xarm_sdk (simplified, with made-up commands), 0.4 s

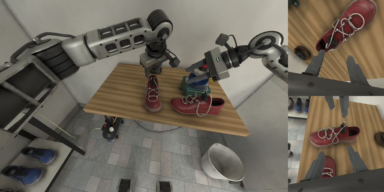R 490 -178 199, 26 71 -65, 94 -1 35, 50. L 528 -19 183, 37 2 -93, -55 81 -20, 50. Base. Camera 121 4 430, 71 3 -71, 5 -100 0
right.set_servo_cartesian([490.0, -177.9, 199.4, 151.8, -42.0, 108.8])
right.set_gripper_position(383)
left.set_servo_cartesian([528.0, -18.9, 182.9, -168.0, 18.2, -142.2])
left.set_gripper_position(383)
base.move(0.0, 0.0, 0.0)

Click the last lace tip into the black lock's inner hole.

right.set_servo_cartesian([484.0, -184.9, 206.9, 154.0, -37.2, 105.5])
left.set_servo_cartesian([498.3, 27.9, 211.3, -157.4, 1.4, -119.8])
base.move(0.1, 0.1, 0.0)
